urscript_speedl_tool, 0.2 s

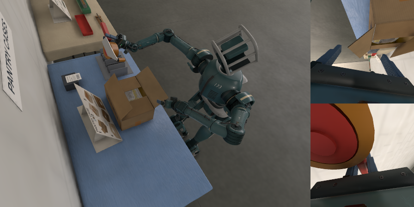R -240 745 1046, -82 -50 -26, 55 -83 -11, 22. L 182 978 728, -34 66 67, -94 -25 -23, 110. Base. Camera 1240, 9 81 58, 99 -11 0

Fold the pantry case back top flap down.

speedl(in_tool([-0.059, -0.018, -0.042, 0.05, 0.15, -0.93]), a=5) # right
rq_move(254) # right
speedl(in_tool([0.000, 0.000, 0.000, 0.00, 0.00, 0.00]), a=5) # left
rq_move(0) # left
set_base([0.000, 0.000, 0.00])
